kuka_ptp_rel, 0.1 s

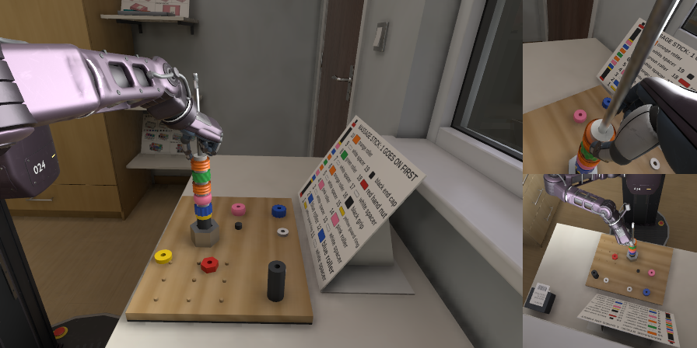R joints 120 50 -109 126 85 -45 70, 435 -38 244, -13 37 -92, 94 34 0, 20, tips 13 16 104, 12 62 105, 5 36 57, -8 34 51, -18 34 46. Torso joints 535. Base. Camera 450 -653 472, 17 90 -41, 98 -17 2

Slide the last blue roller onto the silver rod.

PTP_REL {A1 0.08, A2 0.61, A3 0.08, A4 -0.46, A5 1.00, A6 -0.11, A7 -1.49}
GRIP(21.6)
SET_ring({ring_x 0.0, ring_y 0.0, ring_z 1.3})
